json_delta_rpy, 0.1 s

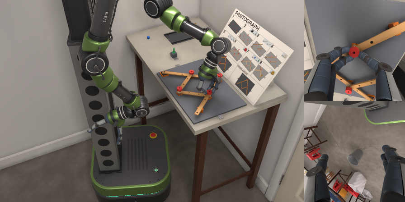R -81 -238 718, -52 -11 -85, 85 -6 -52, 126, tips 0 -75 146, 12 74 147, -12 74 147. L 415 -125 854, 11 2 -99, -92 -38 -11, 13, tips 0 17 144, 12 -18 146, -12 -8 145. Base. Camera 125 -1244 1869, 2 73 -69, 100 -6 -4

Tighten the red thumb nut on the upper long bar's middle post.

{"left": {"position": {"x": 0.7, "y": -0.4, "z": -0.1}, "rotation": {"roll": 1.1, "pitch": 0.4, "yaw": -11.5}, "grip": 0.00}}
